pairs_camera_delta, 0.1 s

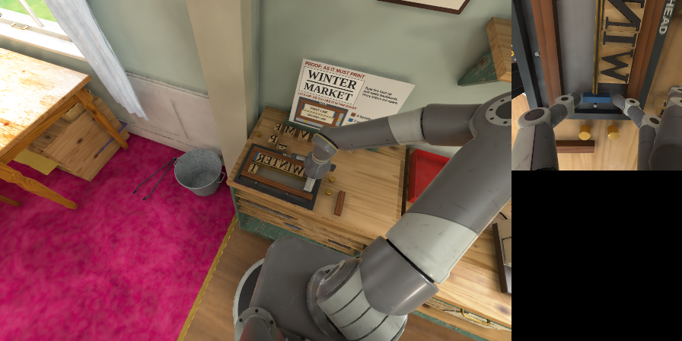R 233 36 941, 1 47 88, 37 -82 43, 56, tips 0 -41 176, 30 120 161, 0 39 178, -30 117 163. Base. Camera 878, 0 -50 -87

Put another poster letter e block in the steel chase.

position x=+0 y=-1 z=-3 rotation rx=+3.5 ry=+1.5 rz=-0.6 grip=+1 thumb thumb_x=+0 thumb_y=+0 thumb_z=+0 index index_x=+0 index_y=+3 index_z=-3 middle middle_x=+0 middle_y=+0 middle_z=+0 ring ring_x=+0 ring_y=+5 ring_z=-4
